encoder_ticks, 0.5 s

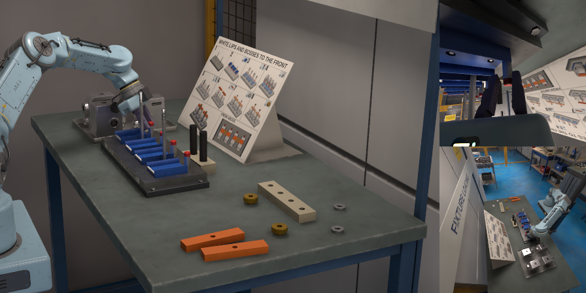R joints -64 66 -41 55 -16 78 64, 586 434 73, 36 -37 -85, 71 71 -1, 22. Torso joints 520. Base. Camera -53 -1456 707, 39 86 -33, 91 -41 0
1321,2794,1577,2674,1867,2935,2781,22,520,0,0,2048

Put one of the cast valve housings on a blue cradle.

1274,2713,1558,2743,1839,2960,2766,22,520,0,0,2048
